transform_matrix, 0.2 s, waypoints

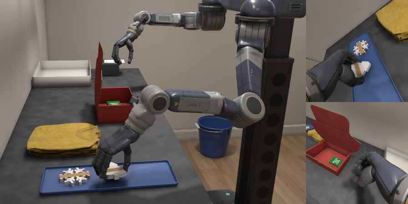R 463 -293 953, -6 42 -91, 99 13 0, 28, tips 15 25 124, 21 69 126, 4 68 125, -12 69 122, -27 71 109. L 585 462 817, 0 0 -100, -99 -16 0, 51, tips 15 -13 124, 21 -78 125, 4 -79 125, -13 -77 121, -28 -90 109. Base. Camera 669 1400 1355, -19 -92 -33, -98 19 3
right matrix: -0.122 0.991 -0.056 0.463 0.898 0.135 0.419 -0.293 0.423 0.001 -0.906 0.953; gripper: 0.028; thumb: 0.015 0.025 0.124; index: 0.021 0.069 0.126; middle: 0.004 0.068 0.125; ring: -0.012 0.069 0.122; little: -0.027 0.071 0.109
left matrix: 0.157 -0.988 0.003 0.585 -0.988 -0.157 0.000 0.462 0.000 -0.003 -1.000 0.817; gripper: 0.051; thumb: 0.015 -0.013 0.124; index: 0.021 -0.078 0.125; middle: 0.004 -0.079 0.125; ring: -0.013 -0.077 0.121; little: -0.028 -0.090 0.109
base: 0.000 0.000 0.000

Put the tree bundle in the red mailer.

right matrix: -0.122 0.991 -0.062 0.463 0.900 0.137 0.413 -0.293 0.418 -0.005 -0.909 0.953; gripper: 0.029; little: -0.028 0.069 0.109
left matrix: 0.158 -0.987 0.003 0.584 -0.987 -0.158 -0.001 0.459 0.001 -0.003 -1.000 0.859; gripper: 0.036; thumb: 0.015 -0.026 0.123; index: 0.021 -0.071 0.125; middle: 0.004 -0.075 0.124; ring: -0.013 -0.076 0.122; little: -0.027 -0.090 0.109
base: 0.000 -0.001 0.000
